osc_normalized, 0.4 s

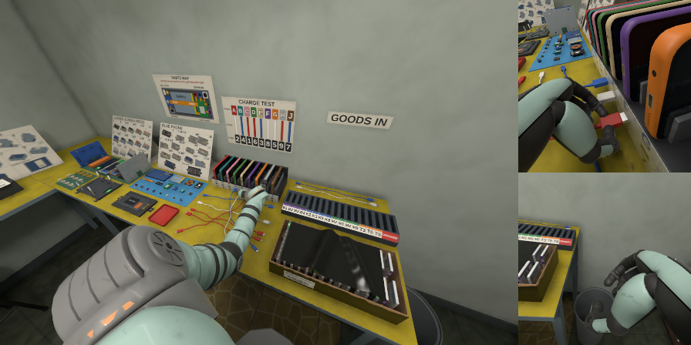R 376 -289 1015, 2 57 -82, 100 -4 1, 14, tips 14 21 91, 14 58 91, 6 37 62. L 496 571 819, 52 28 -81, 44 -90 -3, 5, tips 12 -26 91, 15 -50 92, 5 -38 52. Base. Head 44 35. Camera 83 60 1462, 56 57 -60, 69 -72 -4

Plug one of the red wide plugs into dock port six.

[0.000, -0.004, -0.002, 0.000, 0.000, 0.000, 0.66, 0.000, 0.000, 0.000, 0.000, 0.000, 0.000, 0.000, 0.000, 0.000, 0.038, 0.010, 0.010, 0.001, 0.001, 0.118, 1.00, 0.000, 0.000, 0.000, 0.000, 0.000, 0.000, 0.000, 0.000, 0.000, 0.000, 0.000, 0.000, 0.000, 0.000]
